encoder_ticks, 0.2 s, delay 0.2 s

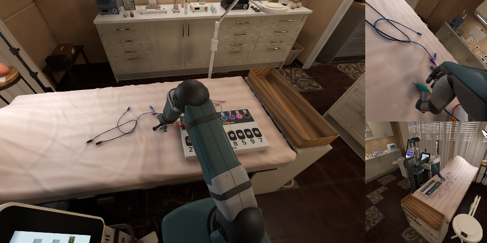R joints -12 53 96 -7 0, 664 142 11, 0 0 -100, 98 21 0, 15, tips 17 26 107, 17 68 108, 6 43 74. Torso joints 620. Base. Head -12 49. Camera 16 156 798, 64 -14 -75, -21 -98 0
1913,2653,3144,1972,2045,15,17,26,107,17,68,108,6,43,74,620,0,0,2048,1908,2605

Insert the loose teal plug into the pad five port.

1913,2668,3137,1964,2046,15,17,26,107,17,68,108,6,44,74,620,0,0,2048,1908,2604
